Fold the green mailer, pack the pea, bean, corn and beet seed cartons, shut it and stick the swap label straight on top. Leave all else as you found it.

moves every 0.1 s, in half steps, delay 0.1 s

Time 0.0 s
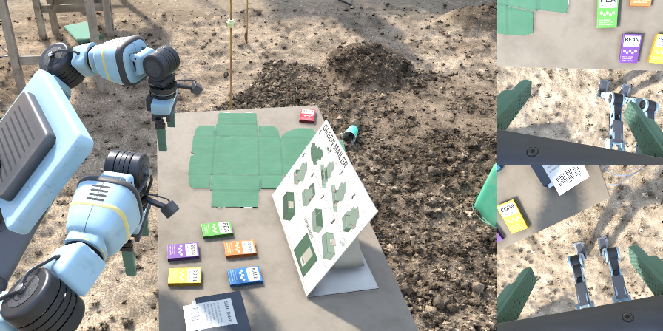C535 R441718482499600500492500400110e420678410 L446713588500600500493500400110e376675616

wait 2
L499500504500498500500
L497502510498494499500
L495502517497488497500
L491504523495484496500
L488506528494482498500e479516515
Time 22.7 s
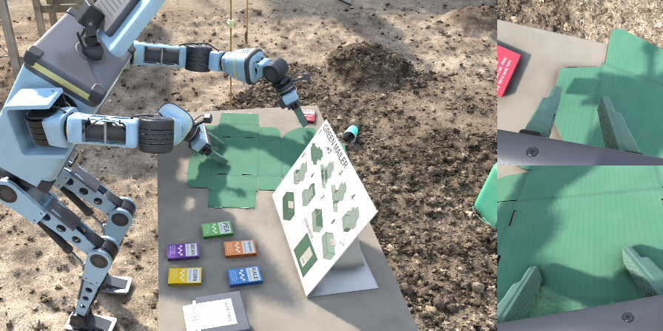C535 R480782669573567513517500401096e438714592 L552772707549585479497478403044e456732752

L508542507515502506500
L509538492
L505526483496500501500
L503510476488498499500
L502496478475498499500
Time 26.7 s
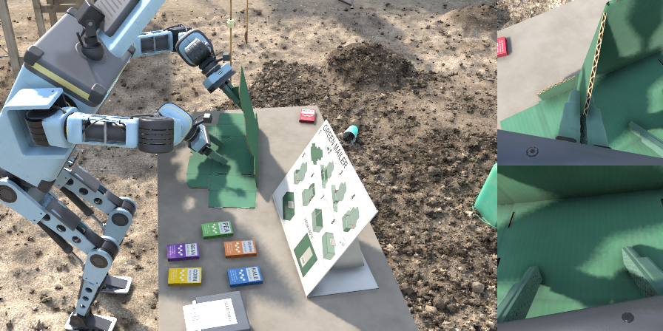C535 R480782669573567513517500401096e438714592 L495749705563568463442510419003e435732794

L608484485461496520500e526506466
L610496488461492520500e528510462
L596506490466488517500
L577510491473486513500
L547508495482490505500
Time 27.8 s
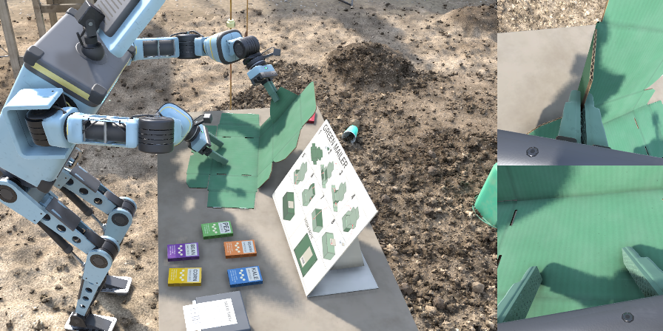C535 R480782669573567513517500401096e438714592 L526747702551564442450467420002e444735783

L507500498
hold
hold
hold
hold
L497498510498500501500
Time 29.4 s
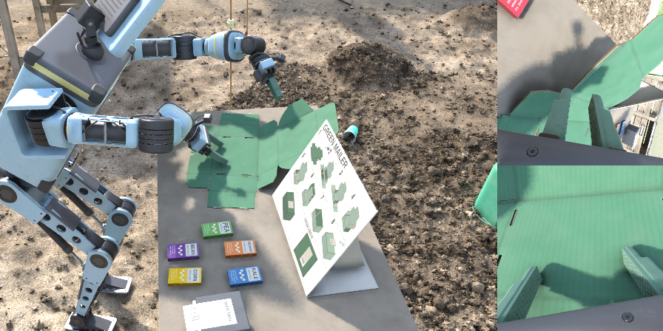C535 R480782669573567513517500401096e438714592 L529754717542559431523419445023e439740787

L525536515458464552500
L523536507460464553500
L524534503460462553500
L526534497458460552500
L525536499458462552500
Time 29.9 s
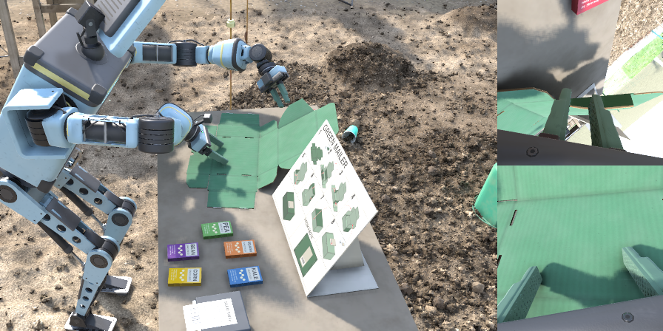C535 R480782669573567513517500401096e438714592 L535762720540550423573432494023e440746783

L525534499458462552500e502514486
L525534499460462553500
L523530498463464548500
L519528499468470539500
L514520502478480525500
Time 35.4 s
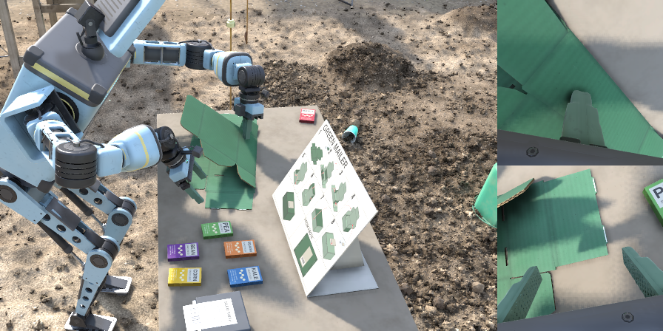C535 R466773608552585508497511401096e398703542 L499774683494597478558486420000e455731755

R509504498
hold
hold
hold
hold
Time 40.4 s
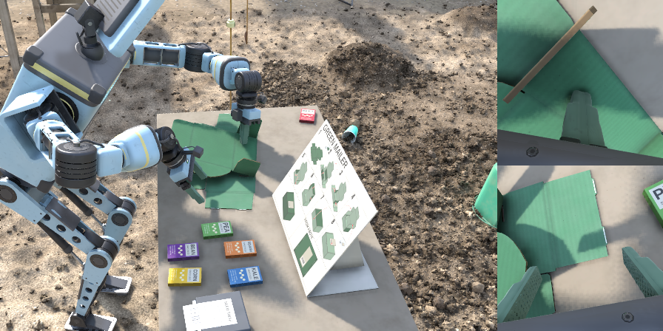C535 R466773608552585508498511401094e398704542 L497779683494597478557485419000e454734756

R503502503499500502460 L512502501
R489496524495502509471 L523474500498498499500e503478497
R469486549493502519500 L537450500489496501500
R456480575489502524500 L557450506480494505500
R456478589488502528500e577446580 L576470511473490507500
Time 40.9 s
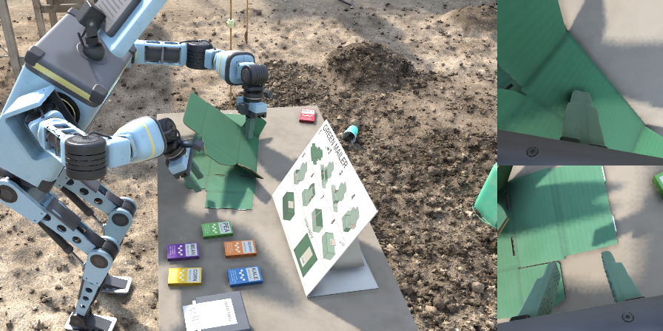C535 R461770617542591503495505400051e407698549 L505770684492595471560482422000e456730754

R471480602491502524500e581448596 L586498527469484508500
R487484609496500522500e576466599 L585518539467480507500
R499486610499500518500e569484599 L576526541470480504500
R507488606500500515500e558490594 L565524535476482504500
R507490590501500511500e543494581 L538514519485488502500
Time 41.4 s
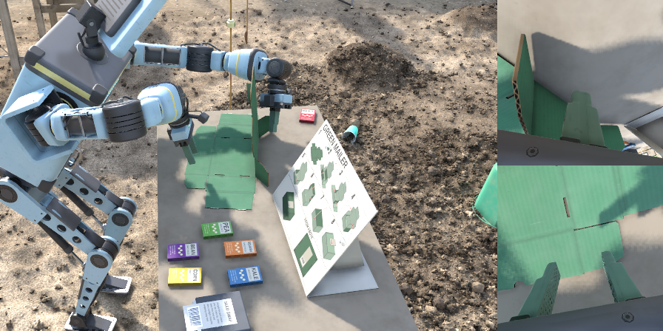C535 R457765646524597498494499400051e426689576 L525773693493583445572466440000e456732748

R505494568502500509500e528496560 L513506506
R502496536e514500531
R501500511
R500502500
hold
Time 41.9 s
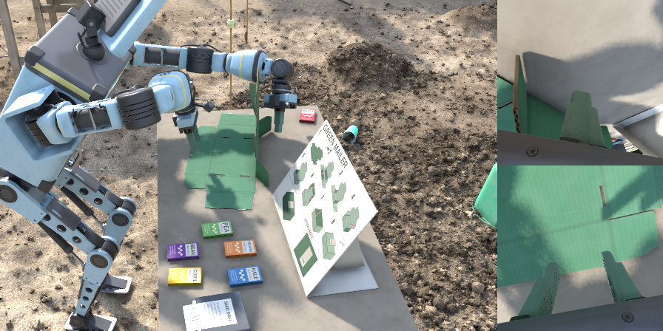C535 R458764655520598498494500400051e430689584 L527773693494582443573465442000e456732747

hold
hold
L498500499
R498500499 L496498501
hold
hold
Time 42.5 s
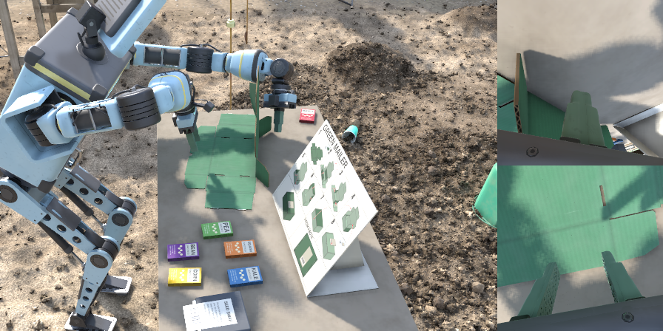C535 R458764655520598499494500400051e430689584 L526773693494582443573465442000e456732748

hold
R531514501501500504500
R562528501500500506500
R584538504500500508500
R592542506502500509500e527542537
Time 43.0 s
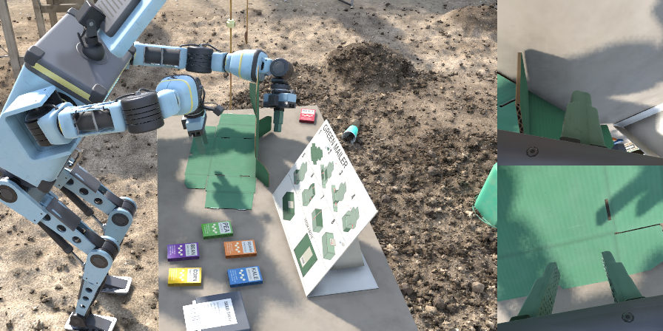C535 R466768655517599499494500400051e432692585 L526773693494582443573465442000e456732748

R589540503502500509500
R581534500500500506500
R573534498500500506500
R565532500501500504500 L498502506500502500500
R544534500 L485506531497504495500
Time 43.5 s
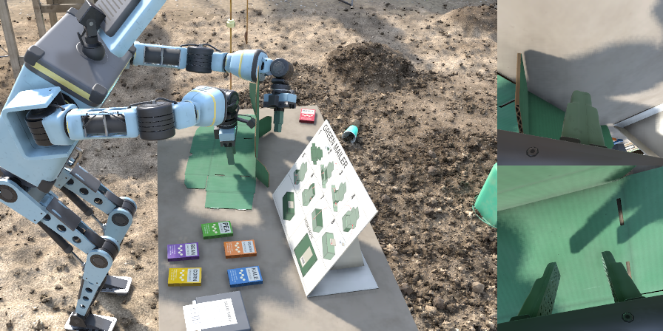C535 R489778656509600499494500400051e438705595 L526773693494582443573465442000e456732748

R521536500500500500500 L468512560491508489500
R508538502 L453512576481506486500
R501534502 L440506570475506486500
R501536502e502510507 L429504544478512477500
Re502510507 L427506516485518466500e429530602
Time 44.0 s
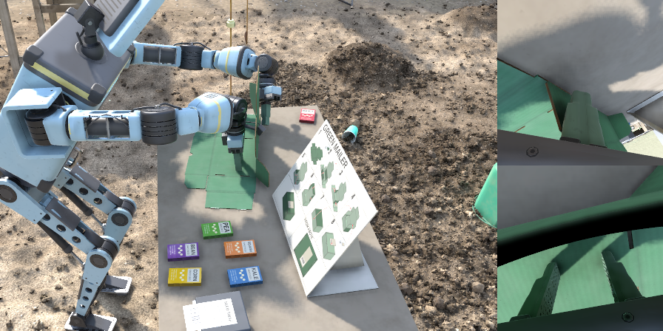C535 R493783656509600500494500400051e440710600 L512775709501573431562446444000e443745779

L429506488496522457500
L437506467506524452500
L450508448516516453500
L466510436523504455500
L486514425523490463500
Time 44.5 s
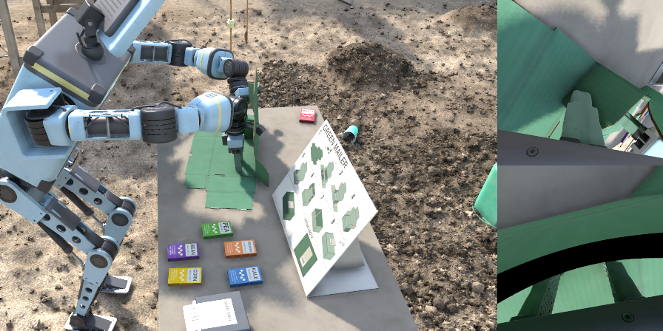C535 R493783656508600500494500400051e440710600 L498776702520573435529432433000e433747792

L508514423516478473500
L525514436511474482500
L533512451508478488500
L527508472504486493500
L511506491
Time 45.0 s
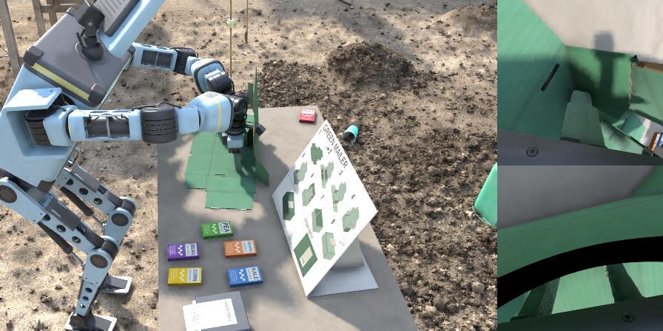C535 R493783656508600500494500400051e440710600 L500779686545574451528436429000e439750781

L478504504
L443504511499504502500e481496530
L430498511508518500500
L435492510517536499500
L446486505528552498500
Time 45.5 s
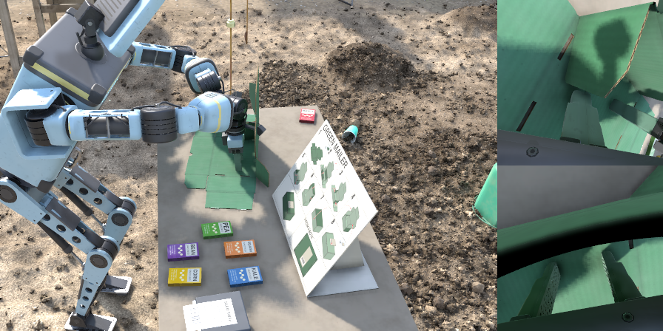C535 R493783656508600500494500400051e440710600 L488778687542576451521439424000e437749785

L455482504534564497500
L462480502537570496500
L463480504538570497500
L463478504539570495500
L463478504539570495500e532454468
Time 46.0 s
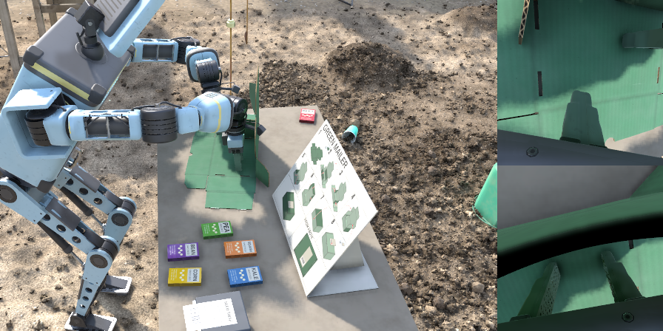C535 R493783656508600500494500400051e440710600 L474772688516591462461470413000e443738782

L461486505537572496500
L457492504532572497500
L448504500527574500500
L441514495523576500500
L437520494520576502500
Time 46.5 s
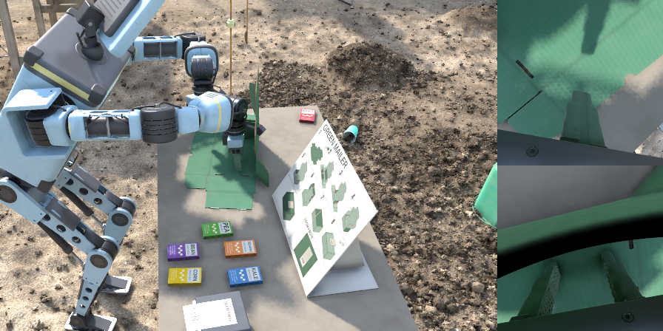C535 R493783656508600500494500400051e440710600 L462770689502598482415492447000e449731774

L437522494520576502500
L447518495518566503500e515494463
L459514497514554502500
L478510498508532502500
hold
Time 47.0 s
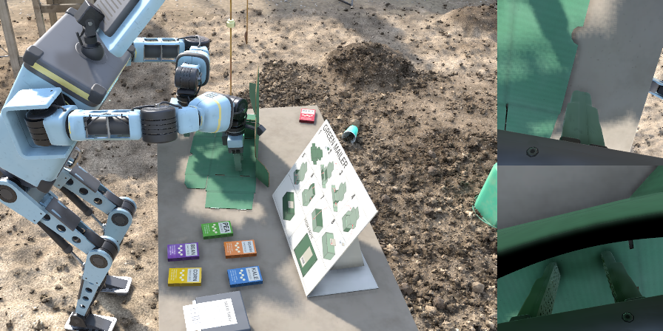C535 R493783656508600500494500400051e440710600 L447775687495600500400495505000e453731764

hold
L504502501500500500500
hold
hold
R500536500 L507522498
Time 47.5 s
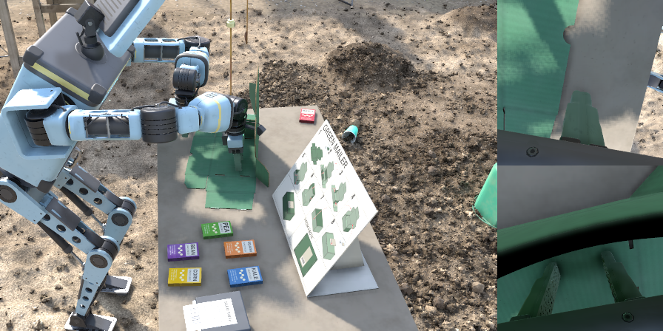C535 R493783656508600500494500400051e440710600 L446775688495600500400495506000e453731764

R499536498 L509546498500498500500
R497536497 L509552498
L508542500
L519524499
L534512497
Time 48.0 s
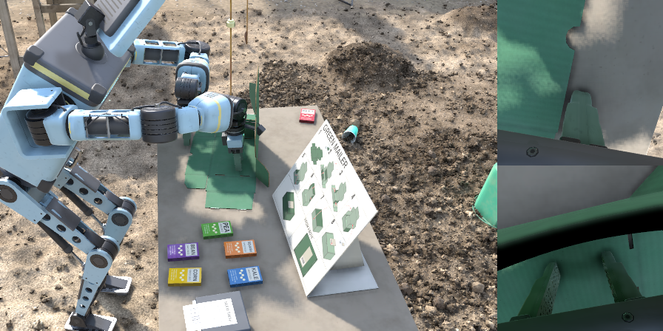C535 R493783656510600500494500400051e440710599 L448783687495600500400495505000e452736764

L540512499
hold
L521502500
L519490499
L517476499
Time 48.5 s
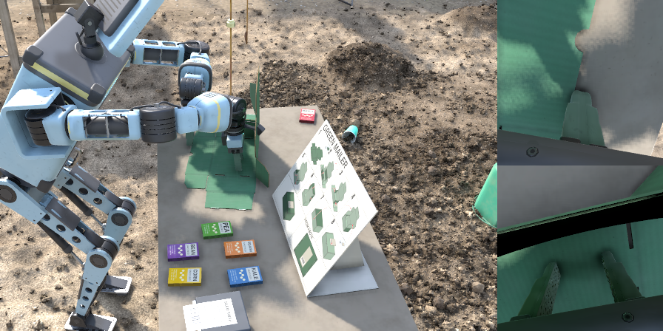C535 R493783655510599500494500400050e440710599 L450783687493600501400493505000e452736764

L516466496
L522462496
L530458496
L545458494492494491500e502470507
L560462494486488483500
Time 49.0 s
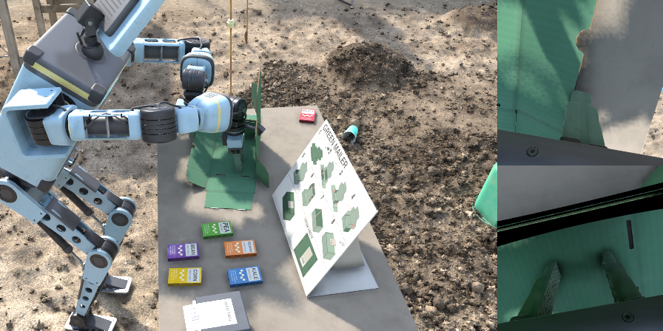C535 R493783655510599500493500400050e440710599 L453774687494600501400494505000e453731763

L578472497481482480500
L591488503476478483500
L597506511481482486500
L591526522493488494500
L582538519
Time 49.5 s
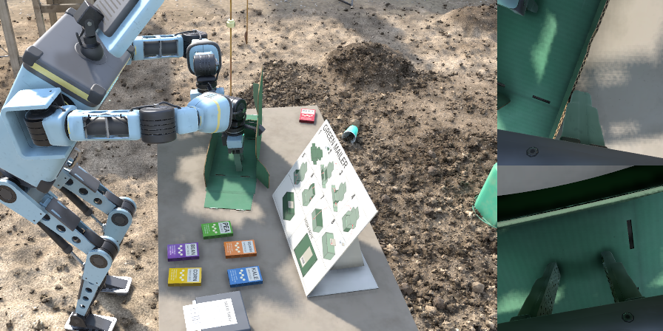C535 R493783655510599500493500400050e440710599 L473768688507599484401506491000e451729770

L568526501
L549522495
L533516495
L520518497e501500496
L516524496
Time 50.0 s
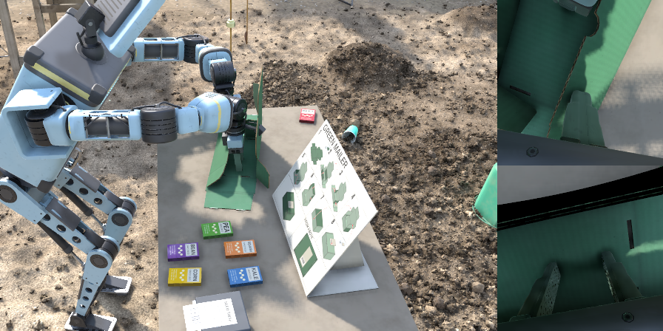C535 R493783655510599499493500400050e440710599 L483773688507599485401505491000e452731768

L513532498
L513538498
L509538498
hold
hold
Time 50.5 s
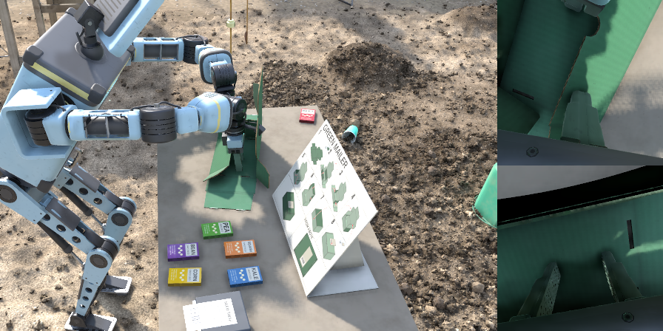C535 R493783655511599500493500400050e440710599 L484775688509598484401508490000e452731768

hold
hold
hold
hold
L501526498
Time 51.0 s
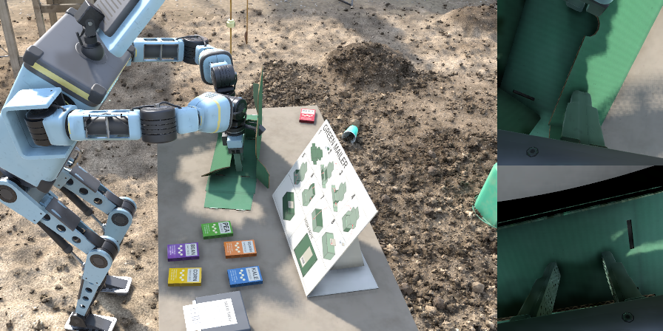C535 R493783655510599500493500400050e440710599 L485775688510598484401508490000e452732768

R496538501 L501528498
R496538499 L502530499
R498538499 L502532499
L501534498
L501534498
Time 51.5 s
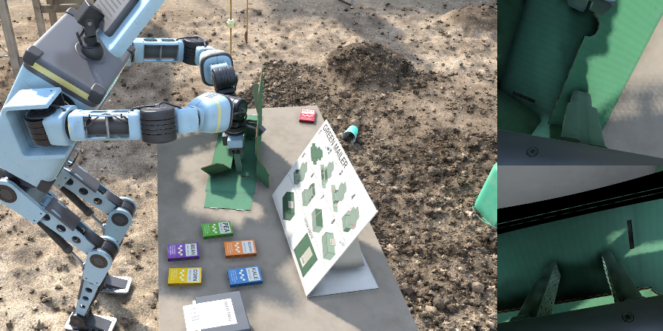C535 R493783655510600500493500400050e440710599 L485777688510598484401509490000e451732768

L499534498
L499534498
L499536498
L501540498
L501542498
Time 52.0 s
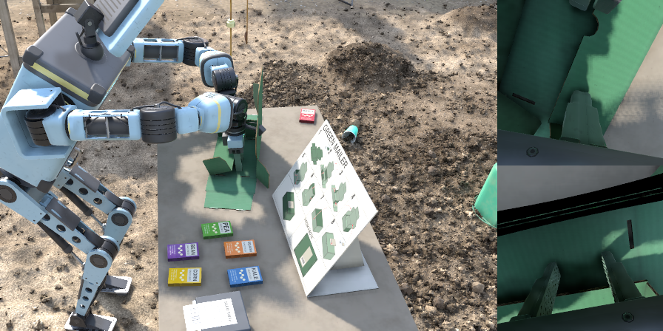C535 R493783655510600500493500400050e440710600 L486778688510598485401509490000e451733767

L501546498
L502550499
hold
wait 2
L499524498
L494498498
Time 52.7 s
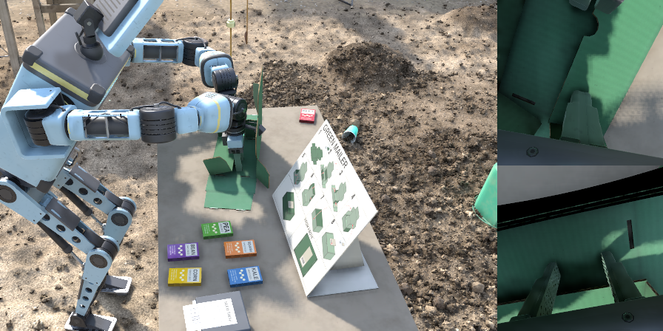C535 R493783655510600500493500400050e440710600 L486778688510598485401508490000e452733767

L481474501
L466454503e497474516
L446456507
L432468512499496502500
L433490510500474508500
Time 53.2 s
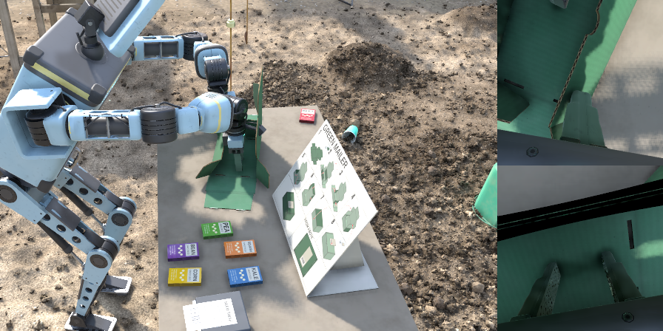C535 R493783655509600500493500400050e440710599 L476769689508598485401507490000e451729770

L443508504499452512500
L457516498499450512500
L470514497501460511500
L486508498500478506500
hold
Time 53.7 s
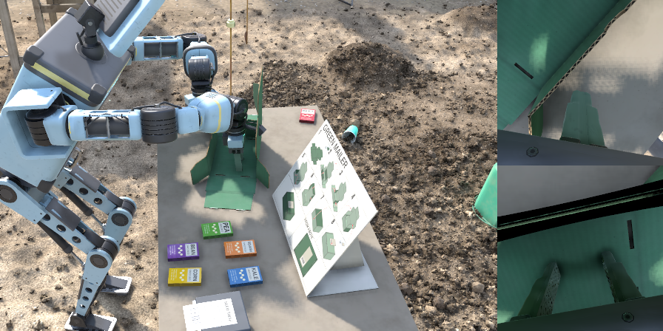C535 R493783655509600500493500400050e440710599 L463770690506599487410499455000e450731772

hold
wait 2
L504504499
L507506498
hold
hold
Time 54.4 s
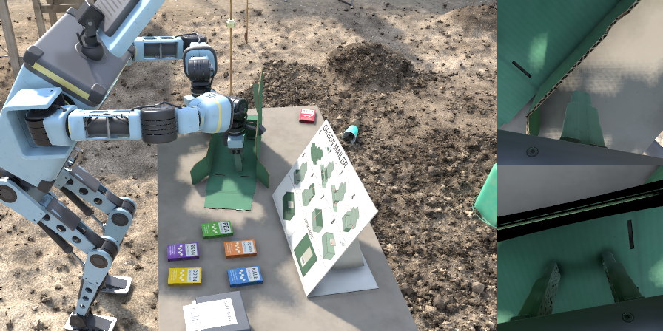C535 R493783655509600500493500400050e440710599 L463771690506599487411499455000e450731772

L506506523502478499500e493492517
L507510548506456495500e485490537
L508514567506440493500
L508516573504434493500
L516512567495436494500
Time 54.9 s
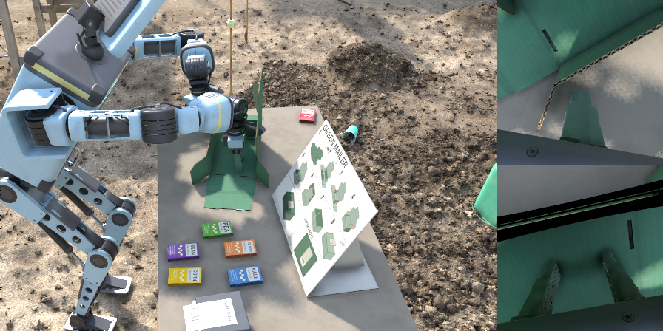C535 R493783655509600500493500400050e440710599 L464773701513599493432504427000e447730778

L530508556487442496500
L545506540475448499500
L557504525470454504500
L564504510468458511500
L566506494468464518500e495506503
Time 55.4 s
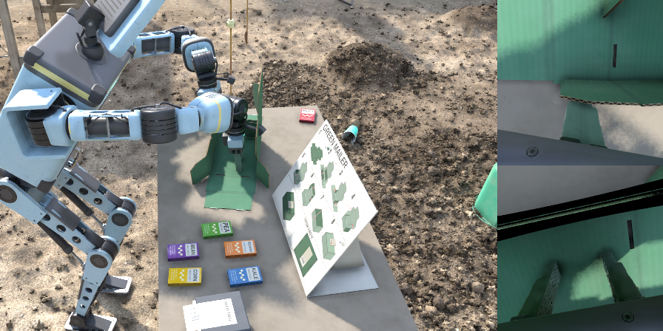C535 R493783655509600500493500400050e440710599 L473774712518597483475487404000e437733792

L567512469474480526500
L563516447481494530500
L545518430495502532500
L527520420509504527500
L505516424515504519500
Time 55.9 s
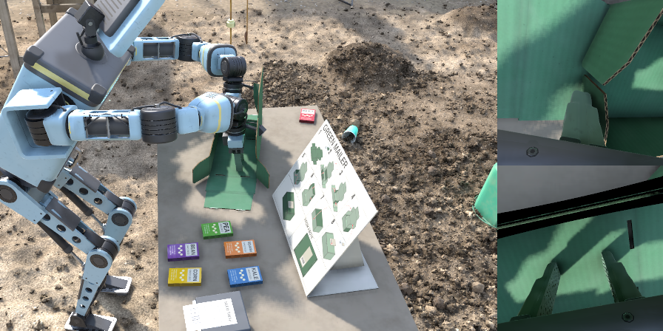C535 R493783655509600500493500400050e440710599 L488777698494595471494470405000e447736776

L486514440518502509500
L475512455515502504500
L473510465512502503500
L483506480
L499504498
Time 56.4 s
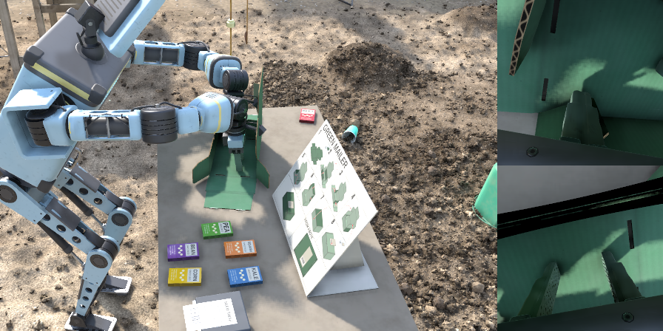C535 R493783655509600500493500400050e440710599 L482779687488598482493481402000e452736764

L521506521494498500500
L539508538486498498500e487500538
L536510556481498493500
L523510565481498488500
L507508562484498485500
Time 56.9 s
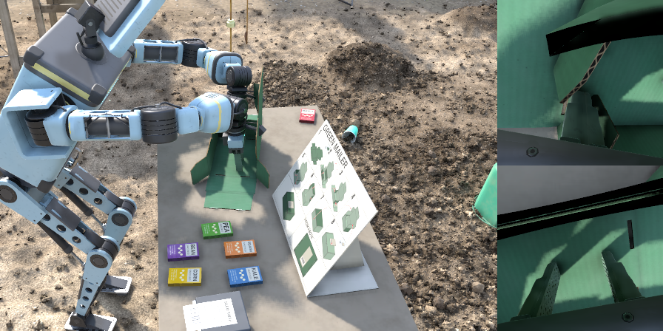C535 R493783655509600500493500400050e440710599 L488780696492596472494472404000e449736771

L500502556491496481500
L510492567508496473500
L527480587522494469500
L539470609533492464500
L545468625538492463500e462462553
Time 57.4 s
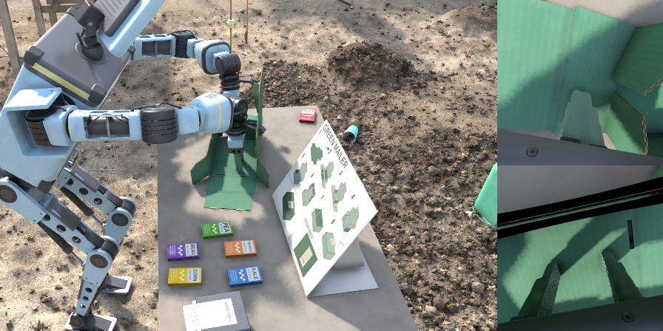C535 R493783655509600500493500400050e440710599 L491777716517596477491478403000e438736789

L543476633533494472500e458466550
L539488632527498485500e458478544
L532496613520500495500e465486534
L524500588515500500500e474490524
L515502548
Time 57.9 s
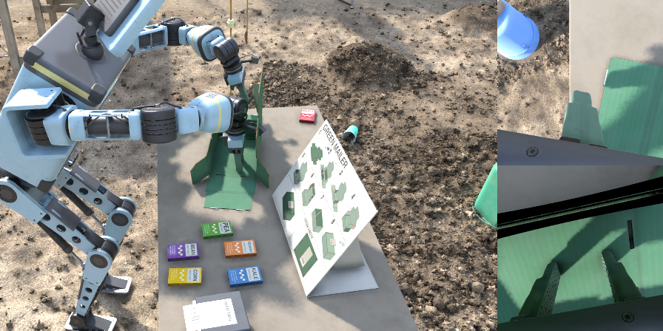C535 R493783655509600500493500400050e440710599 L500772749534594502492505400000e428728802

hold
hold
hold
hold
L506534493501500498540
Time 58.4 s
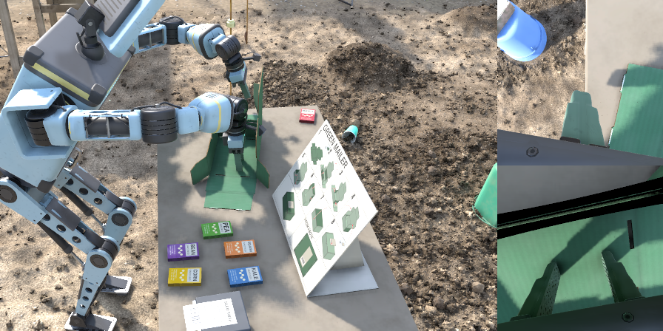C535 R493783655509600500493500400050e440710599 L501772753534594504492507401000e426728803

L508560488501500498540
L505560489500500500540
L505542491500500500540
L502524486500500500534
L501514475
